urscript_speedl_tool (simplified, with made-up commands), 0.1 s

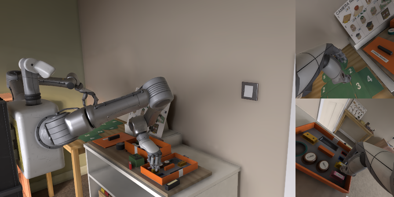R 11 604 1167, 0 100 0, 62 0 -79, 0, tips 17 39 134, 17 61 136, 7 49 68, -12 46 61. L -430 429 1801, 0 100 0, -83 0 -56, 54, tips 13 -16 134, 25 -86 135, 6 -86 135, -11 -87 131. Base. Camera 665, -1 21 98, 100 4 0

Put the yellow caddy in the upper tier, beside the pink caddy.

right: speedl(in_tool([0.001, 0.004, 0.027, 0.00, 0.00, 0.00]), a=5)
right: rq_move(255)
right: set_thumb([0.000, -0.070, 0.020])
right: set_index([-0.010, 0.070, 0.030])
right: set_middle([0.000, 0.000, 0.000])
right: set_ring([0.000, 0.000, 0.000])
left: speedl(in_tool([0.000, 0.000, 0.000, 0.00, 0.00, 0.00]), a=5)
left: rq_move(122)
left: set_thumb([0.000, 0.000, 0.000])
left: set_index([0.000, 0.000, 0.000])
left: set_middle([0.000, 0.000, 0.000])
left: set_ring([0.000, 0.000, 0.000])
set_base([0.000, 0.000, 0.00])
